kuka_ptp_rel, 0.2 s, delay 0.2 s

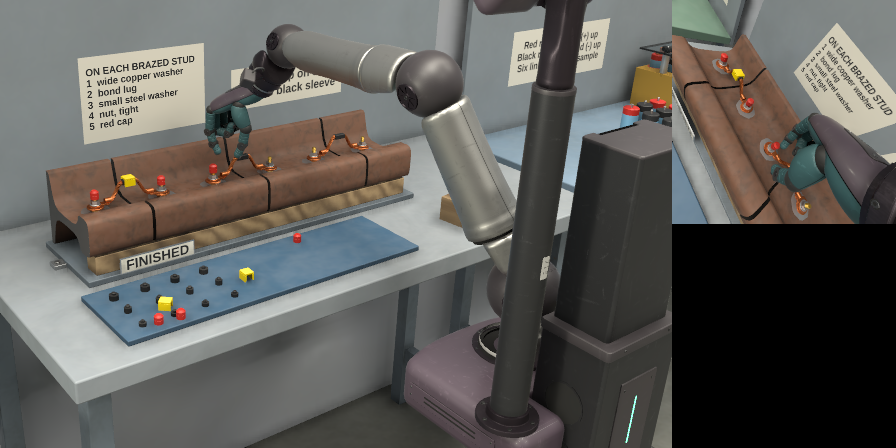R joints -32 31 -33 66 37 56 -36, 654 173 965, 0 0 -100, 86 50 0, 16, tips 15 25 124, 15 68 125, 7 43 74, -10 40 66, -21 39 59. Torso joints 472. Base. Camera -712 1003 1539, 71 -57 -41, -61 -79 4

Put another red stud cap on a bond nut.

PTP_REL {A1 -1.52, A2 -6.54, A3 -0.03, A4 10.65, A5 -2.06, A6 -5.12, A7 -2.29}
GRIP(15.4)
